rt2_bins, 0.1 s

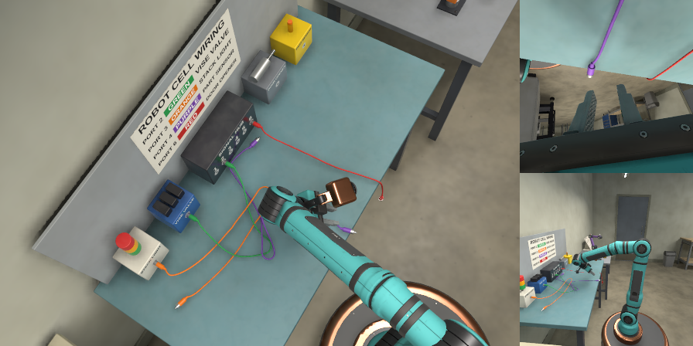R 402 -235 903, -54 -39 -75, 57 -82 1, 32. Camera 236 185 2381, 26 -28 -92, -87 -48 -10

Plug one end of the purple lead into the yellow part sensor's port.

0 121 128 125 128 128 115 182
